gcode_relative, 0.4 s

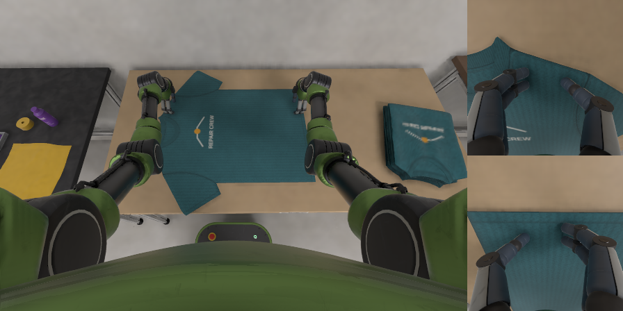R 721 -302 18, 0 1 -100, -99 -11 0, 50, tips 0 -34 145, 12 33 146, -12 33 146. L 721 300 18, 0 0 -100, 99 -13 0, 50, tips 0 34 145, 12 -33 147, -12 -33 146. Base. Head 0 66. Camera 92 0 840, 41 0 -91, 0 -100 0

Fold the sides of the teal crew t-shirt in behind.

T1 G91 G1 X0.3 Y0.1 Z0.8 A0.0 B0.8 C0.1 S36.6
T1 M100 (thumb) 0.0 7.7 -0.1
T1 M100 (index) 0.0 -7.3 0.1
T1 M100 (middle) 0.0 -7.5 0.2
T2 G91 G1 X-0.3 Y0.1 Z0.7 A0.0 B0.0 C0.0 S36.0
T2 M100 (thumb) 0.0 -7.9 -0.1
T2 M100 (index) 0.0 8.4 -0.8
T2 M100 (middle) 0.0 8.2 -0.4
